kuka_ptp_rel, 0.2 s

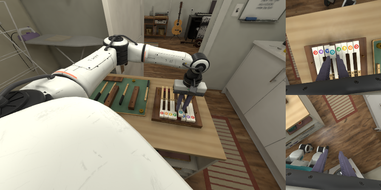R joints 88 70 -57 130 -70 113 -116, 310 -290 1075, 0 0 -100, -1 -100 0, 40. L joints 90 37 -96 88 -90 83 -91, 514 192 904, 0 0 -100, -61 79 0, 21. Torso joints 376. Base. Head 48 44. Camera 125 61 1348, 48 53 -70, 75 -67 0

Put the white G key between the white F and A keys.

L: PTP_REL {A1 -0.35, A2 -0.03, A3 -0.16, A4 -0.06, A5 -0.24, A6 -0.37, A7 0.00}
L: GRIP(0.0)
